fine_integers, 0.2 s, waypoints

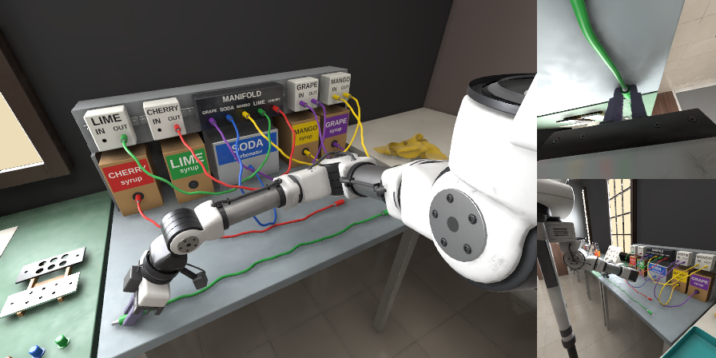R 561 410 16, 4 64 -77, -100 6 0, 14. Base. Camera 184 253 499, 77 -34 -54, -43 -90 -5
56079,40971,1562,-17585,18680,6343,1392,0,0,0

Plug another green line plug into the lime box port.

59217,40581,7562,-15809,19891,5709,0,65,16,-6
